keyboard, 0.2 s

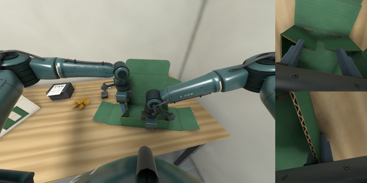R 61 457 254, -1 100 1, -9 1 -100, 3. L -67 383 343, 0 100 1, 10 -1 100, 69. Base. Head 4 40. Camera 473, 0 64 77, 100 0 0

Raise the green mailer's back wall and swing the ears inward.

R> r8 z19
